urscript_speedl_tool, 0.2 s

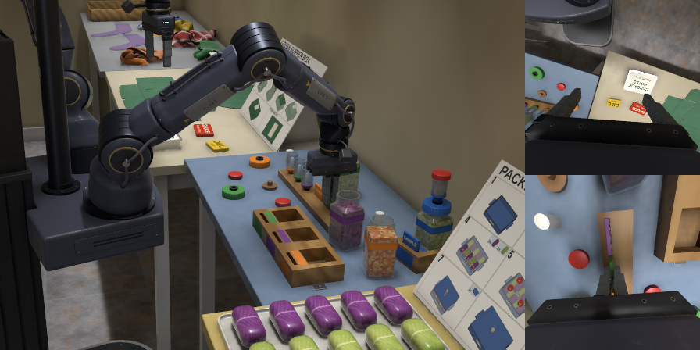R 184 700 1535, 0 100 0, -95 0 -32, 5. L -270 456 1899, 0 100 0, -51 0 86, 110. Base. Camera 742, 1 39 92, 100 -3 0

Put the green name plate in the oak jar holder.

speedl(in_tool([0.001, 0.000, -0.060, 0.00, 0.00, 0.00]), a=5) # right
rq_move(255) # right
speedl(in_tool([0.000, 0.000, 0.000, 0.00, 0.00, 0.00]), a=5) # left
rq_move(0) # left
set_base([0.000, 0.000, 0.00])
